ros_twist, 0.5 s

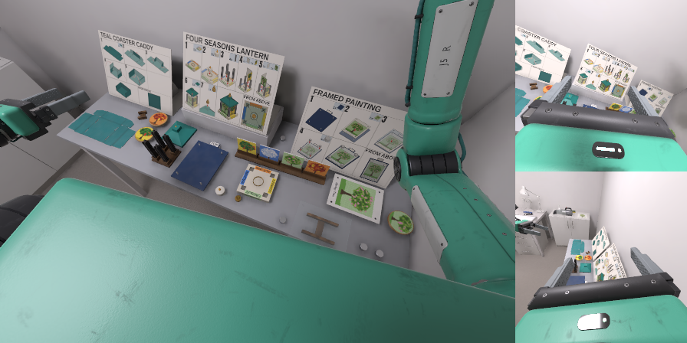R 596 67 660, 29 92 -26, 93 -20 32, 110. L 368 529 461, 96 -19 -21, -14 -96 25, 110. Base. Camera 118 20 770, 48 13 -87, 26 -97 0

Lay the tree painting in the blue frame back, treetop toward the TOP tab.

right_twist: {linear: {x: 0.001, y: 0.000, z: 0.000}, angular: {x: 0.00, y: 0.00, z: 0.00}}
right_gripper: {position: 0.110}
left_twist: {linear: {x: 0.076, y: -0.070, z: -0.040}, angular: {x: -0.68, y: 0.06, z: -0.21}}
left_gripper: {position: 0.110}
cmd_vel: {linear: {x: 0.000, y: 0.000}, angular: {z: 0.000}}
